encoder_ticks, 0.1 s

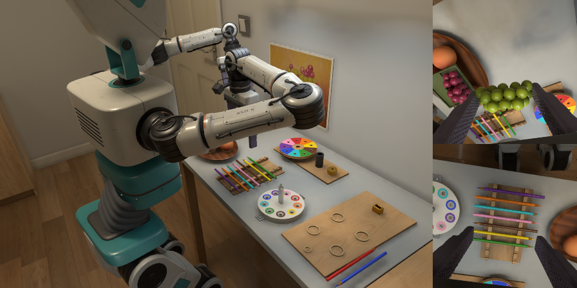R joints 106 45 -86 123 -73 96 -91, 350 -160 168, 0 0 -100, 18 98 0, 99. L joints 100 17 -89 53 -65 94 -77, 559 73 182, -15 -31 -94, 90 -43 0, 84. Torso joints 299. Base. Camera -291 -864 702, 52 69 -50, 76 -64 -9
3252,2565,1067,3445,1223,3145,1011,99,3188,2244,1033,2656,1313,3122,1174,84,299,0,0,2048

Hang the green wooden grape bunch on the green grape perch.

3252,2564,1067,3446,1223,3145,1012,99,3184,2254,1047,2707,1317,3173,1051,73,299,0,0,2048
